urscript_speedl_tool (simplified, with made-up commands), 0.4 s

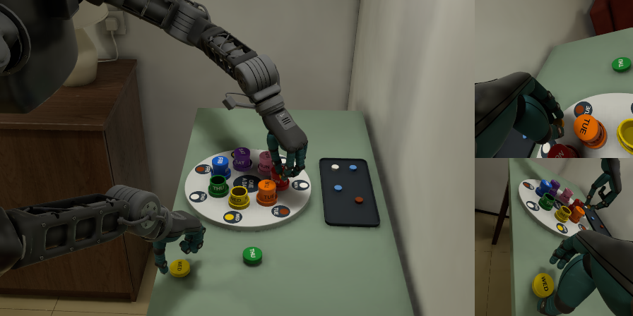R -125 754 749, -1 100 0, 63 1 78, 60, tips 15 9 124, 24 84 125, 6 84 125, -10 40 66. L 94 710 964, 1 100 0, -68 1 74, 9, tips 15 -33 125, 24 -57 126, 7 -57 125, -10 -41 62. Base. Camera 799, -1 57 82, 100 1 0

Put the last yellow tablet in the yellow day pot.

right: speedl(in_tool([0.000, 0.000, 0.000, 0.00, 0.00, 0.00]), a=5)
right: rq_move(96)
right: set_thumb([0.000, 0.000, 0.000])
right: set_index([0.000, 0.000, 0.000])
right: set_middle([0.000, 0.000, 0.000])
right: set_ring([0.000, 0.000, 0.000])
left: speedl(in_tool([0.178, 0.108, 0.018, 0.00, -0.01, -0.11]), a=5)
left: rq_move(255)
left: set_thumb([0.000, 0.000, 0.000])
left: set_index([0.000, 0.000, 0.000])
left: set_middle([0.000, 0.000, 0.000])
left: set_ring([0.000, 0.000, 0.000])
set_base([0.000, 0.000, 0.000])
